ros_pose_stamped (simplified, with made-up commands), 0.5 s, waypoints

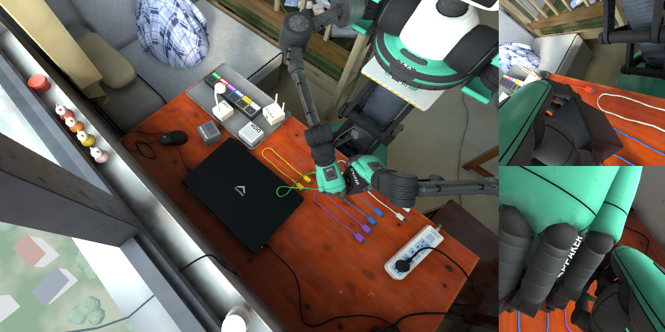R 536 95 100, -23 16 -96, 55 84 1, 0, tips 17 36 106, 19 53 108, 6 45 63, -10 44 56, -22 42 51. L 476 130 147, 1 0 -100, 62 79 0, 59, tips 17 -10 124, 21 -84 125, 4 -84 125, -12 -82 122, -27 -82 109. Base. Camera 906 104 878, -26 -31 -91, -71 70 -3
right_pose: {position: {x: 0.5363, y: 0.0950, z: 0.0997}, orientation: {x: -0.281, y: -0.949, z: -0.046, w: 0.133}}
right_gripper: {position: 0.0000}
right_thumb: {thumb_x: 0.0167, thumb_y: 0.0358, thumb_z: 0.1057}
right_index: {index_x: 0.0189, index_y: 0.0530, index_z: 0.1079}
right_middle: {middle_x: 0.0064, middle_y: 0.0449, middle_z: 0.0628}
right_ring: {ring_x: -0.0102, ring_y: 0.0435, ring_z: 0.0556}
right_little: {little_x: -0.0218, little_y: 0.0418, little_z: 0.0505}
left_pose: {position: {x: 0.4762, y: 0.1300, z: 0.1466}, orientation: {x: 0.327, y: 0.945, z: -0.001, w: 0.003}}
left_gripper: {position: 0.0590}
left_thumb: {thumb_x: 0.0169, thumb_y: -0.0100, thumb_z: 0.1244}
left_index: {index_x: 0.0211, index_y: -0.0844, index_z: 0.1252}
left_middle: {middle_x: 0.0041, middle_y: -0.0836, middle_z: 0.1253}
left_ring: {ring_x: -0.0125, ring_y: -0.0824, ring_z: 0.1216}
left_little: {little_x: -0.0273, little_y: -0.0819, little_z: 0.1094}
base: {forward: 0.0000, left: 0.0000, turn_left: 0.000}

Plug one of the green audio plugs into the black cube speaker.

right_pose: {position: {x: 0.5359, y: 0.0955, z: 0.0999}, orientation: {x: -0.280, y: -0.949, z: -0.047, w: 0.134}}
right_gripper: {position: 0.0005}
right_thumb: {thumb_x: 0.0217, thumb_y: 0.0628, thumb_z: 0.0862}
right_index: {index_x: 0.0259, index_y: 0.0280, index_z: 0.0820}
right_middle: {middle_x: 0.0064, middle_y: 0.0450, middle_z: 0.0630}
right_ring: {ring_x: -0.0103, ring_y: 0.0437, ring_z: 0.0554}
right_little: {little_x: -0.0214, little_y: 0.0418, little_z: 0.0507}
left_pose: {position: {x: 0.4762, y: 0.1299, z: 0.1480}, orientation: {x: 0.323, y: 0.946, z: -0.002, w: 0.006}}
left_gripper: {position: 0.0447}
left_thumb: {thumb_x: 0.0187, thumb_y: -0.0680, thumb_z: 0.1014}
left_index: {index_x: 0.0205, index_y: -0.0483, index_z: 0.1164}
left_middle: {middle_x: 0.0049, middle_y: -0.0666, middle_z: 0.1221}
left_ring: {ring_x: -0.0120, ring_y: -0.0731, ring_z: 0.1206}
left_little: {little_x: -0.0270, little_y: -0.0804, little_z: 0.1096}
base: {forward: 0.0001, left: -0.0003, turn_left: 0.000}
